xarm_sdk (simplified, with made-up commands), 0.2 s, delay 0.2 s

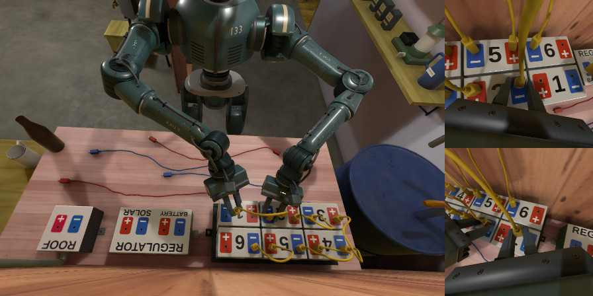R 633 76 247, 56 32 -76, 50 -87 0, 17. L 633 195 187, 55 -20 -81, -34 -94 0, 31. Base. Camera 767 7 836, -49 4 -87, -2 100 6
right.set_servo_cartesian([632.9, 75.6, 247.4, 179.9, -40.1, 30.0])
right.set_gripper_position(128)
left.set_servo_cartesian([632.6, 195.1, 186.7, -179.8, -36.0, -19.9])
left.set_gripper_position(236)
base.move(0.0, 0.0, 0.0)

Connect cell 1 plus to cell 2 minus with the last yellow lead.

right.set_servo_cartesian([632.7, 77.5, 247.2, 179.9, -40.1, 30.0])
right.set_gripper_position(0)
left.set_servo_cartesian([618.1, 203.1, 212.4, -179.8, -36.0, -19.9])
